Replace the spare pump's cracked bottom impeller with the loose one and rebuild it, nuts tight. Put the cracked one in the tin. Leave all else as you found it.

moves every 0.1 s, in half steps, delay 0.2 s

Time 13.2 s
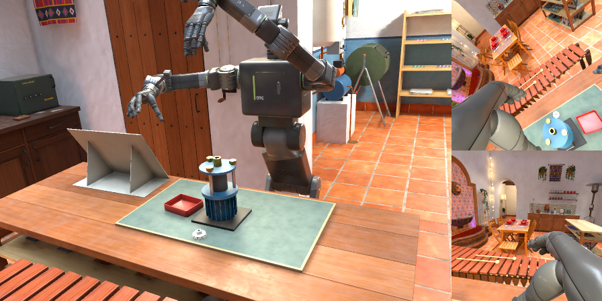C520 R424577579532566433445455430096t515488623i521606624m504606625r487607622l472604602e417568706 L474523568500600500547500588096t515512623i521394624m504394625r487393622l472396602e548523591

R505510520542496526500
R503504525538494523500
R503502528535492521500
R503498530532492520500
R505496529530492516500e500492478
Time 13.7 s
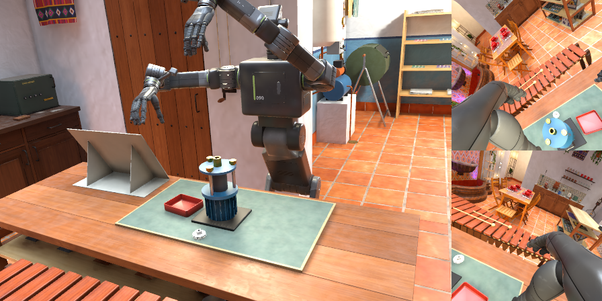C520 R424584583516592464455475414096t515488623i521606624m504606625r487607622l472604602e416564696 L474523568500600500547500588096t515512623i521394624m504394625r487393622l472396602e548523591

R506492526527494514500
R504494522521494512500
R505492520516494510500
R504494518514496506500
R504494512510498506500
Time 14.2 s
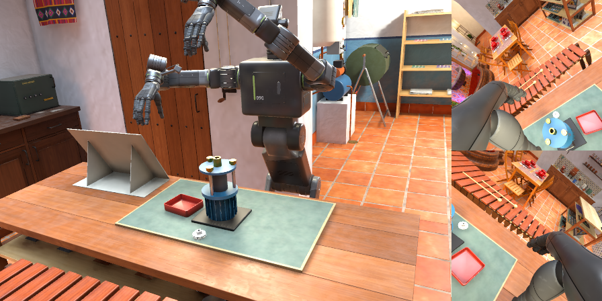C520 R425584591504600492464494407096t515488623i521606624m504606625r487607622l472604602e417561691 L474523568500600500547500588096t515512623i521394624m504394625r487393622l472396602e548523591

R504496504
R505496502
hold
hold
hold
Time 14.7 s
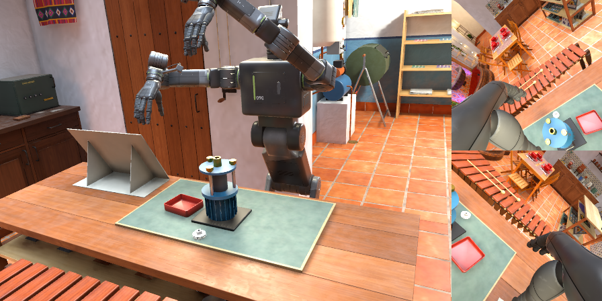C520 R425583594500600500466500406096t515488623i521606624m504606625r487607622l472604602e417560690 L474523568500600500547500588096t515512623i521394624m504394625r487393622l472396602e548523591

hold
hold
R505496502
hold
R505496502
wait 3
Lm500503500
Li498500500m500520498r500513502l500503502
Li496500500m500547483r500540494l502524507
Li495500500m502556459r502561468l506556494
Lm502540454r503552450l507561465
Li498500500m502516467r502525452l504539454
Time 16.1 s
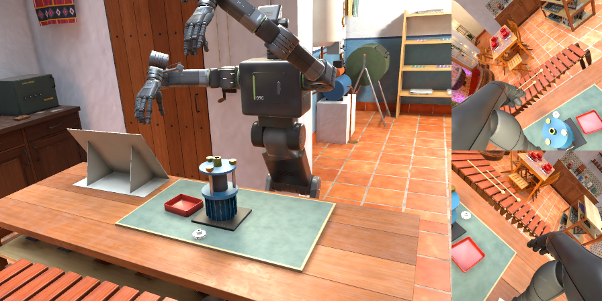C520 R425583594500600500466500406096t515488623i521606624m504606625r487607622l472604602e417560690 L474523568500600500547500588091t515512623i519394624m504417622r487410623l472402606e548523591

Lr501505474l502510464
Lm500500496l500499488
Lr500500498l501500497
Rm500497500 Lr500500499l501500498
Ri498500500m500480498r500487501l500497502 Ll500499497
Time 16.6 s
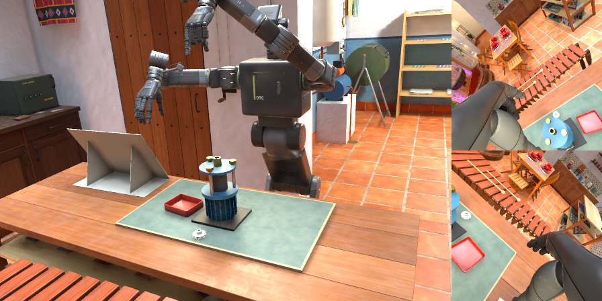C520 R425583594500600500466500406096t515488623i521606624m504606625r487607622l472604602e417560690 L474523568500600500547500588072t515512623i516395624m506456575r490460567l478462562e548523591

Ri496500500m500453483r500460494l502476507
Ri495500500m502444459r502439468l506444494
Rm502460454r503449451l507439465
Ri498500500m502484467r502475452l504461454
Rr501495474l502490464
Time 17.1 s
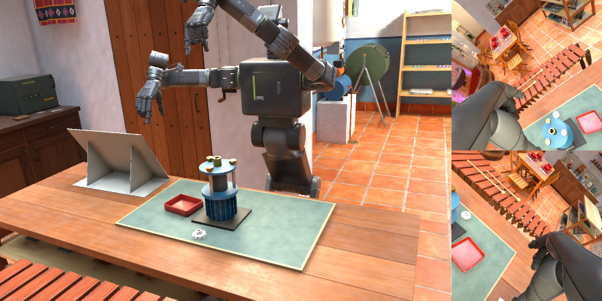C520 R425583594500600500466500406075t515488623i517605624m505551597r488553604l476562605e417560690 L474523568500600500547500588072t515512623i516395624m506456575r490460566l478461560e548523591

Rm500500496l500501488
Rt500501500i500499500r500500498l501501495 Lt500499500i500501500
Rt500506501i500493501m500500499r500500499 L508508498500502500500t500494502i500506502
Rt500512501i500489501 L511522495500504500500t500489501i500511501e520512477
Rt500515501i500486501 L518548487500508500500t500485501i500515501e540522454
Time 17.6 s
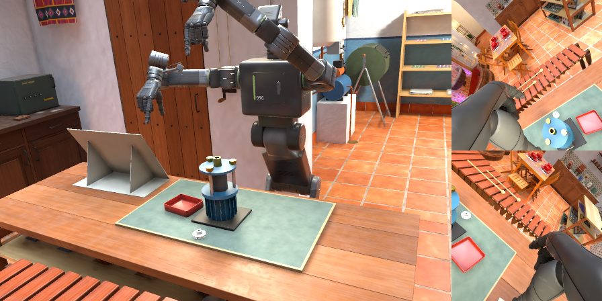C520 R425583594500600500466500406070t515489623i516604624m506544575r490540567l479539561e417560690 L474523568500600500547500588070t515511623i516396624m506456575r490460566l478461560e548523591

Rt500513500i500486500 L525570479500512500500i500512500e559526439
Rt500512500i500487500 L531590473501516502500t500490500i500510500e573536431
Rt500514500i500487500 L533600472501518502500t500488500i500512500e578536437
Rt500514500i500487500 L536608473502518499500t500487500i500512500e573544444
Rt500511500i500495500 L534606474502518499500t500489500i500511500e563556451
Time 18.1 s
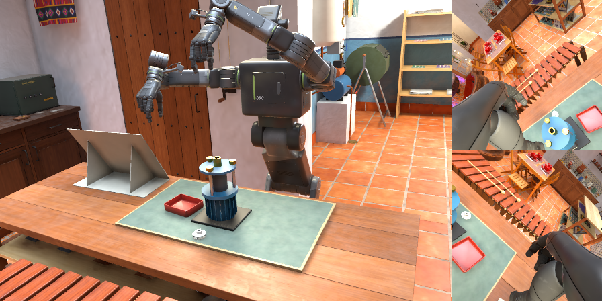C520 R425583594500600500466500406040t515508624i516583625m506544574r490540566l479539560e417560690 L478540563500600500555501583043t515494625i516414626m506456575r490460566l478461560e559529578

Rt500502500i500496500 L531606473500520500500t500491500i500505500e558568456
Rt500501500i500497500 L532606471500520500500t500499500i500504500e551586459
Rt500499500i500499500 L534606470500520500500t500498500i499502500e550586466
Rt501516497i501484497m500500498r500500498l500501498 L534606470501518502500t500495499i500508499m500500499r500500499e554580473
Rt500502500i499499500m500500501r500501500l500500499 L535606472500518500500t500500499i500501500r500499500e557572481
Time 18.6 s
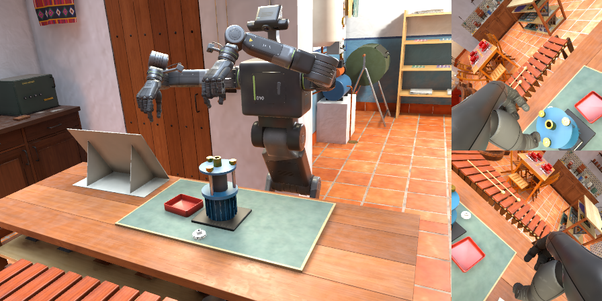C520 R425583594500600500466499406024t515519624i516573625m506544574r490540566l479539560e417560690 L486568556500600500569500573024t515481625i516427626m506456575r490460566l478461560e576545564

Rt501515497i501485497m500500499r500500499l500500499 L535604472500518500500t500499500e556566486
Rt499494501i499507501m500500501r500500501l500500501 L531600473500518500500m500500501
L529592477500516500500i499499500
L524574481500514500500r500501500
L518552487501510502500
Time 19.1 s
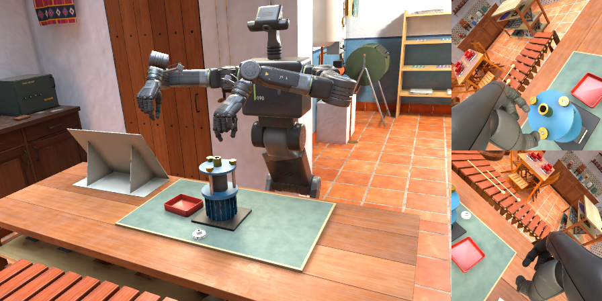C520 R425583594500600500466500406011t516528623i516565624m506544574r490540566l478539559e417560690 L494595548500600500580500561021t515479624i516428626m506456574r490459566l478461560e589563559

L512526492
L505508497
hold
L503498501
hold
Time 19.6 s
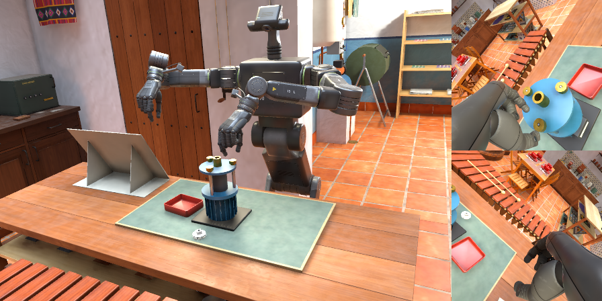C520 R425583594500600500466500406021t515522624i515571625m506544574r490540566l478539560e417560690 L496604545500600500583500556021t515479625i515428626m506456575r490460566l478461560e595571559

hold
hold
L505496502
L507496501
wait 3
L501508502
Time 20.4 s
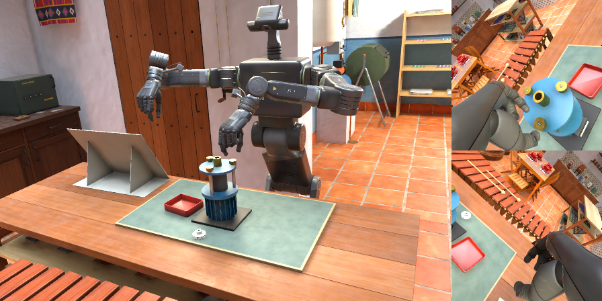C520 R425583594500600500466500406021t515522624i515571625m506544574r490540566l478539560e417560690 L497604545500600500583500556021t515479625i515428626m506456575r490460566l478461560e595571559

L500518504
L502528504
L503530501
L503528501
L503520501t500497500i500503500
L503510501t500491500i500509500
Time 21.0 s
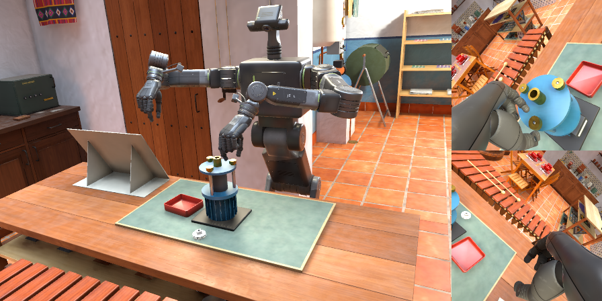C520 R425583594500600500466500406021t515522624i515571625m506544574r490540566l478539560e417560690 L496610545500600500583500556021t515479625i515428626m506456575r490460566l478461560e595574559

Lt500497500i500503500
Lt500491498i501509498m500500498r500499498l501500499
Lt500497500i500504500m500500499r500499500l501500500
Lt500499500i500504500
L503498501500494500500t500498500i500501500
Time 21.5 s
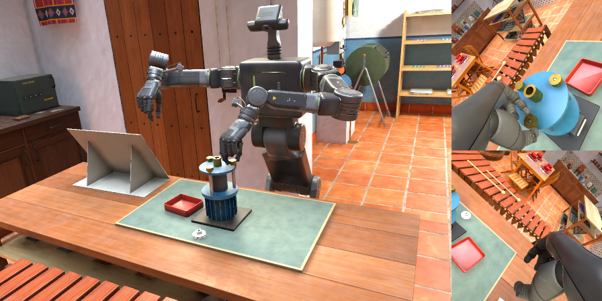C520 R425583594500600500466500406021t515522624i515571625m506544574r490540566l478539560e417560690 L496613545500600500583500556012t515473624i515434625m506456574r490460566l478461559e596575560

L503498501499456498500t500490497i501508497m500500498r500500498l500500498
L503498501499412498500t501483495i502515495m500500497r500500497
L501498502500388500500t502483494i503516494m500500497l500500497
L501496502500382500500t503482495i503517494m500500497r500500497l501500497
L501496502500382500500m500500497r500500497e395496518
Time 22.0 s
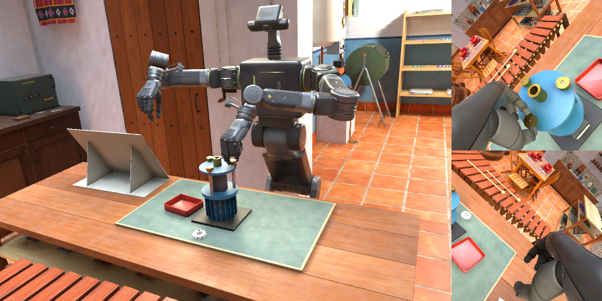C520 R425583594500600500466500406021t515522624i515571625m506544574r490540566l478539560e417560690 L497613545500600500570499571009t514471624i516437625m506456573r490459565l479460558e591575560

L501498502499382498500m500500497l501499498e395468523
L501498502499382498500t505482495m500500497r500500497l500500498e400438527
L503498501499380498500e397430535
Re501502497 L503498501499382498500t506483495m500500497r500499497l500500498e401434547
L503498501499388498500e406444553
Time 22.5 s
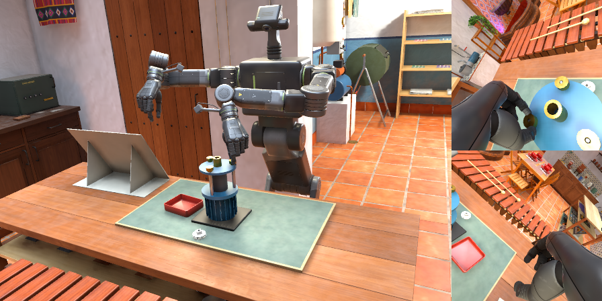C520 R425583594500600500466500406021t515522624i515571625m506544574r490540566l478539560e417560690 L496613545500600501475499597008t513470624i517438625m506456568r490460561l479460555e567569565

L503496501497426499500e437462540
L501496502498470501500t506483494m500499498r500499498l500499499
hold
hold
L502496499t506483495r499499499l500499499
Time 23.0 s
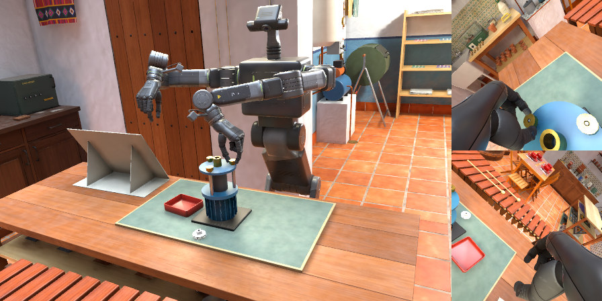C520 R425583594500600500466499406021t515522624i515571625m506544574r490540566l478539560e417560690 L496613545500600499411501546008t514469624i517437625m506456564r490459557l479460552e550558574

Lt502491498i500509498r500499500
Lt499500500i501500500r500500501l500500501
L502498499500524500500t499501500i500499500r500501501l500501501
L502498499500568500500t500501500i501499500r500501500e543462479
L503498501500604500500t500502500i500499500
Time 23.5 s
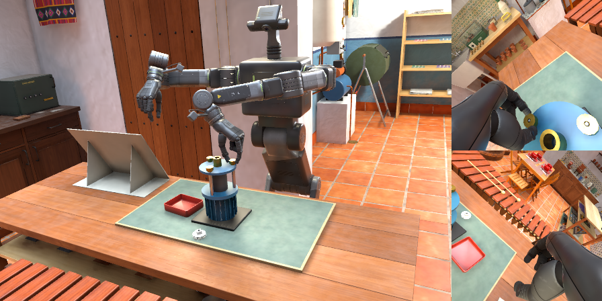C520 R425583594500600500466499406021t515522624i515571625m506544574r490540566l478539560e417560690 L497613545500600500411500546009t514470624i516437625m506455563r490457556l478458551e550558574

L506496504503616501500t500503500i500499500e591456464
L506498504503616501500t500502500
L505496502500618500500
L503498501500618500500t501501500i500499500m500501505r500500503l501501503
L501498502501616502500t501502500i499498500m500500506r500501504
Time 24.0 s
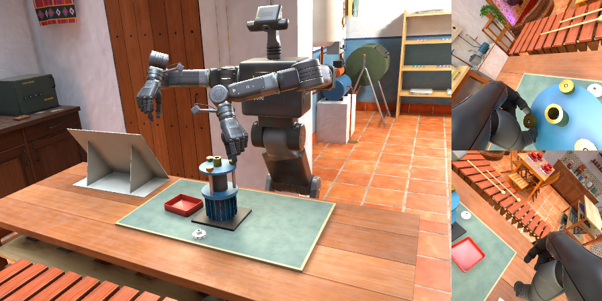C520 R425583594500600500466500406021t515522624i515571625m506544574r490540566l478539560e417560690 L496613545500600500463500593014t514473624i516434625m506455563r490458557l478459552e568549566

L501498502501614502500t501496500i499504500m500501511r500501509l501501507e595514484
L503496501501606502500e581512491
L504496500501590502500i500505500e556506497
L502496499502554504500t500496500i500501499m500500501
Lt500498500i501506499
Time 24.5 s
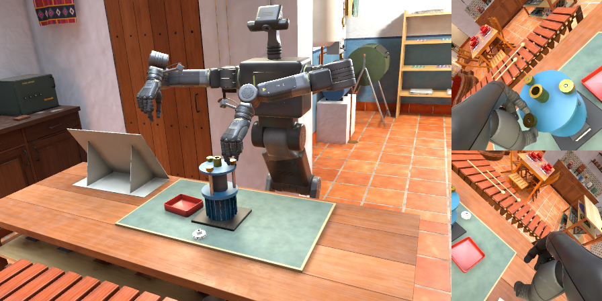C520 R425583594500600500466500406021t515522624i515571625m506544574r490540566l478539560e417560690 L497613546501600500567499574011t515472624i515434626m506457573r490460565l479461558e591551560

L501498502501502502500t500494498i501510497m500500498r500500498l500500498
L503498501500490500500t500491497i501512497m500500497r500500497
L503498501500454500500t500494498i501508498m500500497l501500497e479518497
L503498501500416500500t500496499i501506499m500500497r500500497
L503498501500392500500m500500497r500500497l500500498
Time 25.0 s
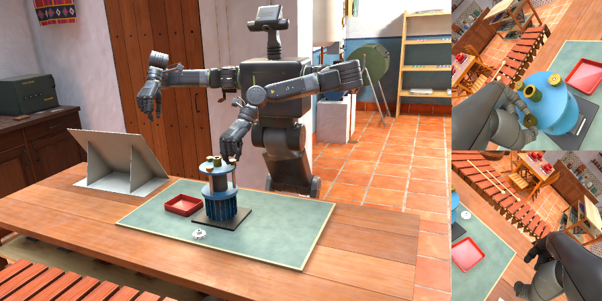C520 R425583594500600500466500406021t515522624i515571625m506544574r490540566l478539560e417560690 L496613545500600500582500557009t515471624i515436625m506457573r490460564l479461558e595551560

L503498501500384500500t502494499i501507498m500500497l500500498
L503498501497380499500t502493499i501509498m500500497r500500497l500500498e392492520
L503498501499382498500t502492498i501509497m500500497l500499498e389490528
L504496503499382498500t503491497i501510497m500500497r500500497l500499498
L504498503499380498500t503489497i501511497m500500497r499499498l500499498
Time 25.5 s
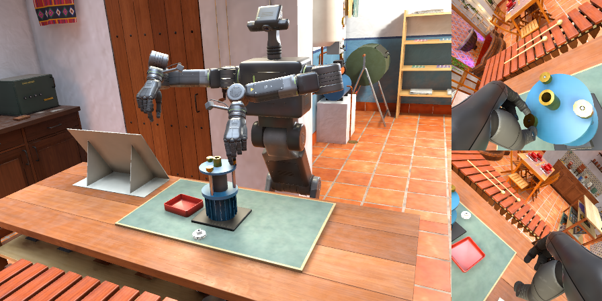C520 R425583594500600500466500406021t515522624i515571625m506544574r490540566l478539560e417560690 L496613545499600501508499600009t514471624i516436625m507456568r491460560l479460555e577553562

L504498503499380498500m500500497l500499498
L504498503500386500500t502492498i501508498r500499499e406528544
L504498503500422500500t501497499i501503499m500500501r501500500l500500501
L502496504500472500500t500501500i500499500r501501501
L503496501500536500500t500502500i500499500r500501501e518478491
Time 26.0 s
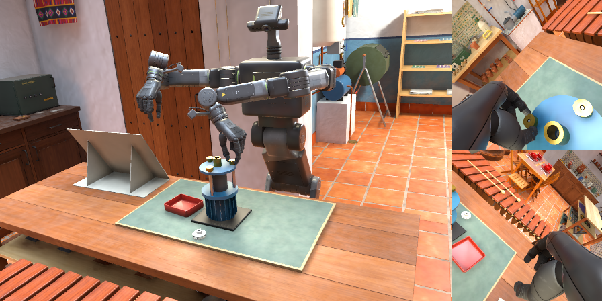C520 R425583594500600500466500406021t515522624i515571625m506544574r490540566l478539560e417560690 L496613545500600500418500558009t514470624i515437625m507456564r490459557l478459552e553557572

L503496501500586500500t500502500i500499500e555452475
L505498502500612500500t500503500i500499499
L505498502500618500500t500503500
L503498501500618500500t500502500i500499500
L503498501500616500500i500498500m500500502r500500502l500501501
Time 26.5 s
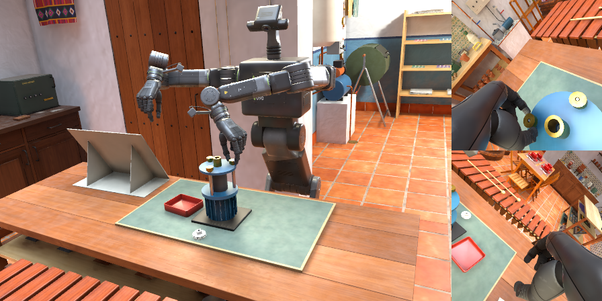C520 R425583594500600500466499406021t515522624i515571625m506544574r490540566l478539560e417560690 L496612545500600500443500582013t514473624i515433626m507456565r491460558l478459553e560551569

L503498501501616502500m500500505r500501503l501501504e602498476
L503498501501616502500t501499501i500502500m499500509r500500507l501502506
L503496501501610502500t501497501i500504500
L504496500501604502500e572512493
L504496498499578503500t501495500i499500500m500500501
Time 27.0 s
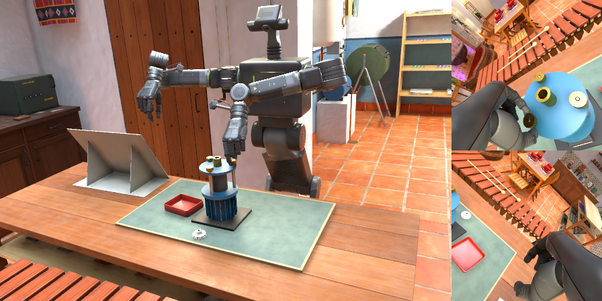C520 R425583594500600500466500406021t515522624i515571625m506544574r490540566l478539560e417560690 L496613546501600500542499591015t514474624i515432625m507457570r491461562l479461557e585549561

L501496497499540503500t500499500i500502500e522498500
Lt500496499i500506499m500500499
Lt501492498i502510498m500500497r500500497l500499498
Lt501494498i501506498l501500497
Lt501493498i501506498m500500497l501500497
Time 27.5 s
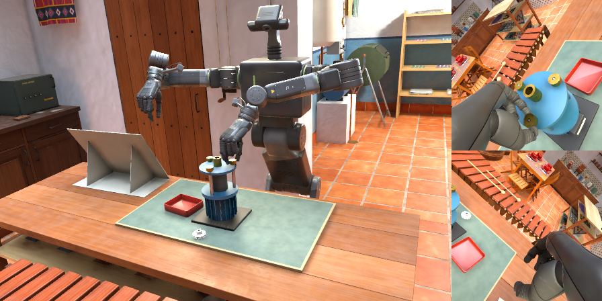C520 R425583594500600500466499406021t515522624i515571625m506544574r490540566l478539560e417560690 L496612546500600499584500555011t515471625i515434626m506457574r491460566l479461559e595551560

Lt501492498i500505499m500500497r500500497l500500498
L504498503500476500500m500500497l500500498e490510498
L504498503502436499500m500500497r499500497l500500498
L503498501500404500500i501507498m500500497r499499497l500499498
L500498500500390500500t501492498i501509497m500500497l500499498
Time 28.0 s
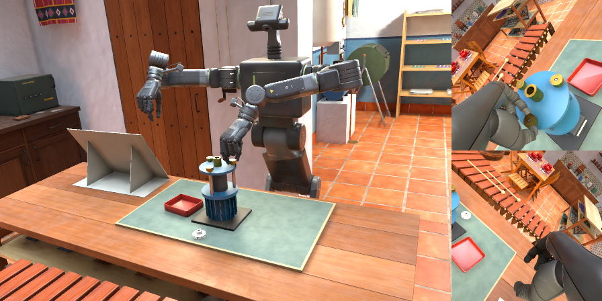C520 R425583594500600500466500406021t515522624i515571625m506544574r490540566l478539560e417560690 L497612546500600500577500564009t515470624i515435625m506456569r491460561l479461555e595551560

L503498501500384500500t501490498i501510497m500500497r500499498
L503498501499382498500t501489497i501510497m500500497r500499498l500499498e393500522
L503498501499382498500t501488497m500499498e388498531
L503498501499382498500
L503498501499380498500t502488497i502510497m500499499r500499499l500499499e395520541
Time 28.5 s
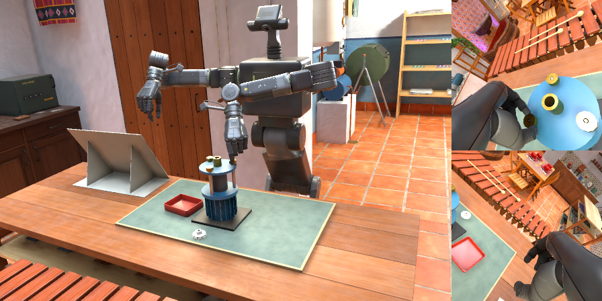C520 R425583594500600500466500406021t515522624i515571625m506544574r490540566l478539560e417560690 L496612545499600501489499599009t515470624i515436625m506456564r490459557l478459552e575551563

L503498501499382498500
L504498503499400498500t502493498i501506498
L504498503500442500500t500499500i499501500r500501500l500501500
L505498502500498500500t500501500i499500500m500500501l500501501
L505496502500558500500t500502500i500499500e539472480
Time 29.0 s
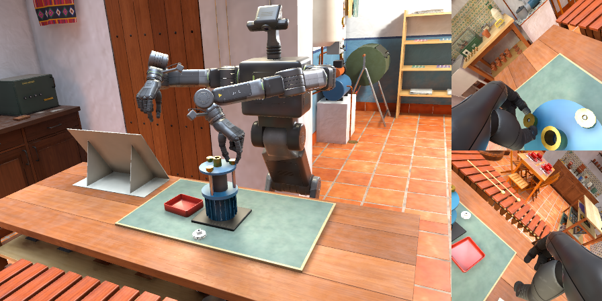C520 R425583594500600500466500406021t515522624i515571625m506544574r490540566l478539560e417560690 L496612545500600500415500553009t514470624i516435625m506455563r490458556l478458551e552556573

L505498502500598500500t500503500i500499500e567456469
L505498502502616499500t500503500i500498500
L504500503502616499500
L503498501501616502500t500502500r500500501
R503498501502500499500 L503498501501616502500t500502500m500499503r500500503l501500502
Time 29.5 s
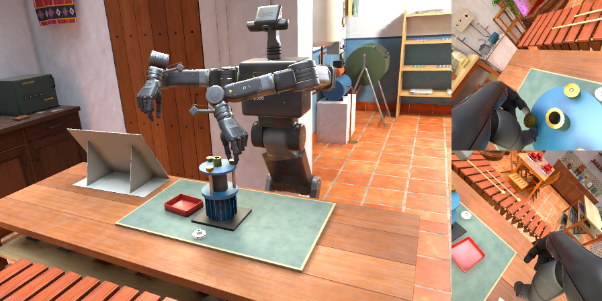C520 R425583594500600500466499406021t515522624i515571625m506544574r490540566l478539560e417560690 L497612545500600500451500587014t514473624i515433625m506455564r490459557l478459552e562550568

R503498501 L503496501501616502500i500499500m500501507r500501503l501501505e603502478
L503498501501614502500t500495500i500504500m500501510r500501508l501502507
L503496501501606502500t501495500i500505500e582510490
L503498501501596502500t501495500r500500505e563506496
L502496499499562503500t500496500i500501500
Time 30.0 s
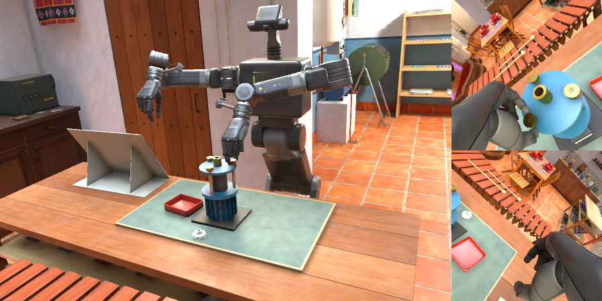C520 R425583594500600500466500406021t515522624i515571625m506544574r490540566l478539560e417560690 L497613546501600500557499582013t514473624i515433625m506456572r490460563l479461558e587550561

L502498499501526502500t500497499i501505499
Lt500493498i501509498m500500497r500499498l500499498
L502498499501496502500t501490497i502513497r500500497l501500497
L503498501501464502500m500500497l501499497e487516497
L503498501500426500500t501488497i502512497m500500497r500500497l501499497e459518498
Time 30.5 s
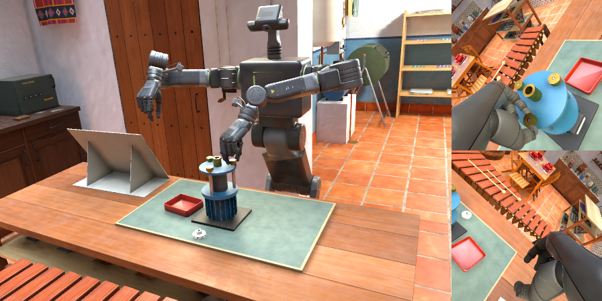C520 R425583594500600500466500406021t515522624i515571625m506544574r490540566l478539560e417560690 L497613546501600500583500556009t515470624i515435626m506456573r490460565l479461558e595551560

L501498502500398500500m500500497r500500497
L501498502500386500500m500500497l500500498
L503498501500382500500m500500497r500500497l500500498e399494517
L503498501499382498500e393486526
L503498501499380498500t503489497m500500497r500499497l500499498
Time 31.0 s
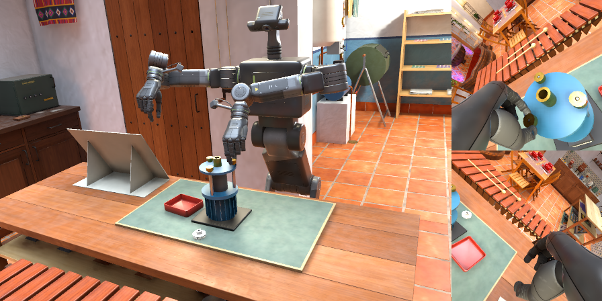C520 R425583594500600500466500406021t515522624i515571625m506544574r490540566l478539560e417560690 L496613546499600501524499597008t514469624i516436626m507456568r490460560l479460554e584553561

L503498501499382498500
L503498501499382498500m500500497l500499498
L504498503499382498500i501511497
L504498503499410498500t502495499i501505499m500500499l500500499e426518541
L504498503500456500500t500501500i501500500m500500502l500500501
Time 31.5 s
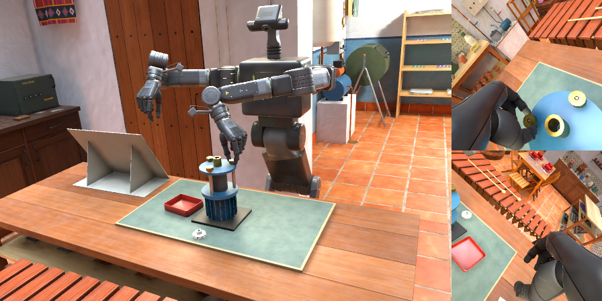C520 R425583594500600500466500406021t515522624i515571625m506544574r490540566l478539560e417560690 L496612545499600500429500570008t514469624i516436626m507456564r491459557l479459552e559555569

L504496503500516500500i500499500m500500502
L504498500500572500500t500502500i500499500e549460478
L504498500500606500500t500502500i500499500
L505498502500618500500t500504500i500498500
L504498503500616500500t500504500i500497500
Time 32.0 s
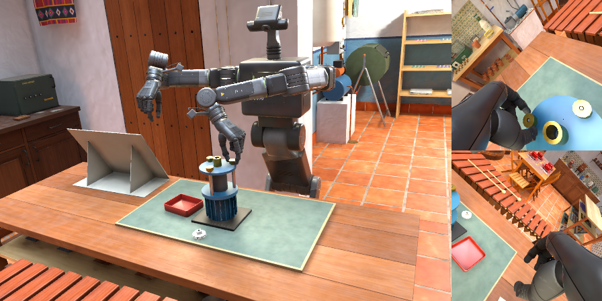C520 R425583594500600500466500406021t515522624i515571625m506544574r490540566l478539560e417560690 L496612545500600500430500572012t514472624i516433626m507456565r491459557l478459552e555554572

L503498501500616500500t500503500m500500503r500500503l501502502
L503496501501618502500m500500506r500501504l501502503e601496474
L503496501501618502500t501499500i499503499m499500508r500501508l500502507
L503496501501612502500t501494500i500507499
L503498501501604502500t501495500l500500504e574510492
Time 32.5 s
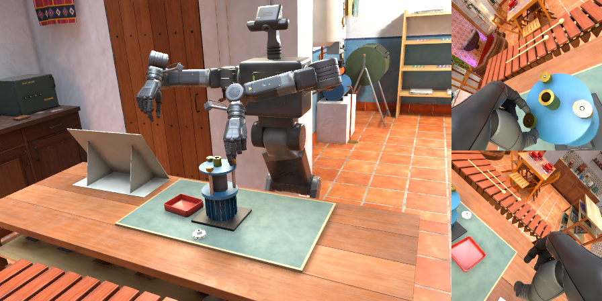C520 R425583594500600500466500406021t515522624i515571625m506544574r490540566l478539560e417560690 L496613546501600500527500596017t514475624i516430626m507456569r491460560l479461555e579549563

L502496499501586502500t500495500i500502500
L502496499499550503500t500496500i499500500e529502499
L502498499499518503500t500497499i500504499
Lt501493498i501509498m500500498r499499498l500500498
Li501508498m500500497r500500497l501500497
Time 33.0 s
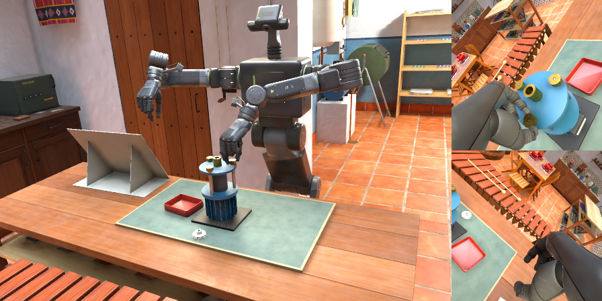C520 R425583594500600500466500406021t515522624i515571625m506544574r490540566l478539560e417560690 L497612546500600499583500556011t515471625i515434626m506456574r491460566l479461560e595551560

Lt500496499i500504499
Lm500500497r500500497l501500497
L503498501502488499500m500500497
L503498501502450499500m500500497r500499498l500499498e477512498
L503498501500412500500
